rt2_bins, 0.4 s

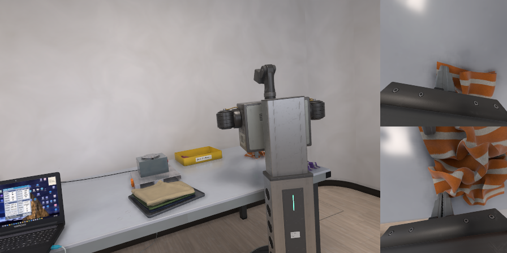R 663 -165 15, 11 13 -99, 82 55 16, 1. L 596 -52 14, 8 -2 -100, 88 48 6, 0. Base. Camera -1222 456 545, 99 1 -12, 0 -99 -11

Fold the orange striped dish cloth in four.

0 128 128 128 129 130 128 140 127 128 128 128 128 128 139 128 128 128
